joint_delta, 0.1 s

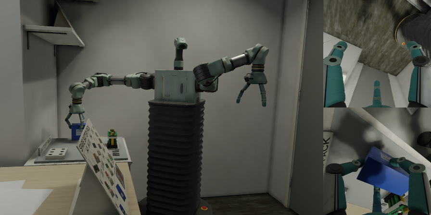R joints 70 89 -81 100 -121 95 37, 354 -558 102, 0 0 -100, -58 81 0, 64, tips 0 -40 144, 35 20 145, -35 20 144. L joints 98 1 66 107 18 143 101, 330 500 334, 0 0 -100, 0 -100 0, 142, tips 0 82 147, 71 -41 147, -71 -41 147. Torso joints 328. Base. Camera 1740 537 470, -93 -35 -13, -36 93 3

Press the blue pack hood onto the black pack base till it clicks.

R531481530595459585404485t500515496i480489494m521489493 L500501500499500500500500 B500500500
